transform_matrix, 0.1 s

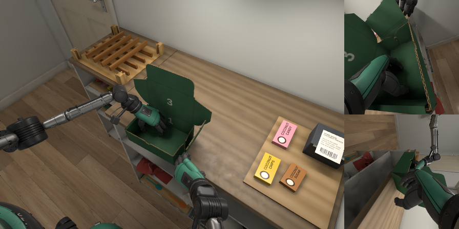R 490 -197 940, 71 6 -70, -9 100 -1, 42, tips 15 18 124, 21 75 126, 4 75 125, -12 75 121, -29 77 109. L 563 46 878, 1 0 -100, -34 94 0, 53, tips 15 -13 124, 21 -81 126, 4 -81 125, -12 -81 121, -28 -83 109. Base. Camera 220 -337 1610, 49 39 -78, 57 -82 -5
right matrix: -0.695 -0.088 0.713 0.490 -0.069 0.996 0.055 -0.197 -0.715 -0.011 -0.699 0.940; gripper: 0.042; thumb: 0.015 0.018 0.124; index: 0.021 0.075 0.126; middle: 0.004 0.075 0.125; ring: -0.012 0.075 0.121; little: -0.029 0.077 0.109
left matrix: -0.941 -0.338 0.006 0.563 -0.338 0.941 0.005 0.046 -0.007 0.003 -1.000 0.878; gripper: 0.053; thumb: 0.015 -0.013 0.124; index: 0.021 -0.081 0.126; middle: 0.004 -0.081 0.125; ring: -0.012 -0.081 0.121; little: -0.028 -0.083 0.109
base: 0.000 0.000 0.000

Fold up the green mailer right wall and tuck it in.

right matrix: -0.700 -0.085 0.709 0.492 -0.065 0.996 0.055 -0.167 -0.711 -0.008 -0.703 0.950; little: -0.030 0.078 0.109
left matrix: -0.943 -0.333 -0.016 0.560 -0.334 0.942 0.034 0.047 0.004 0.037 -0.999 0.864; gripper: 0.056; index: 0.021 -0.083 0.126; middle: 0.004 -0.082 0.127; ring: -0.012 -0.080 0.121; little: -0.027 -0.084 0.109
